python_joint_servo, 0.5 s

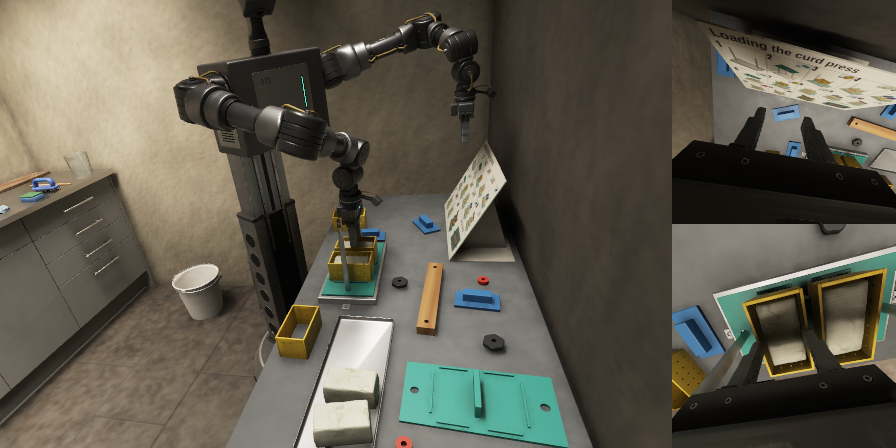R joints 80 -3 -117 102 -66 -15 -18, 373 -14 907, 0 0 -100, 52 -85 0, 60. L joints 114 53 -122 100 -75 11 -14, 507 432 1118, 1 0 -100, 52 -85 0, 50. Torso joints 884. Base. Camera 1117 -777 1486, -66 61 -44, 72 68 -13
right.servo_j([1.393, -0.046, -2.040, 1.781, -1.156, -0.265, -0.307])
right.gripper.move(0.060)
left.servo_j([1.984, 0.928, -2.126, 1.741, -1.312, 0.197, -0.249])
left.gripper.move(0.050)
torso.move(0.884)
base.move(0.000, 0.000, 0.000)

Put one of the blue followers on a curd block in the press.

right.servo_j([1.519, 0.122, -1.989, 2.001, -1.204, -0.218, -0.270])
left.servo_j([1.983, 1.108, -2.166, 1.758, -1.315, 0.130, -0.407])
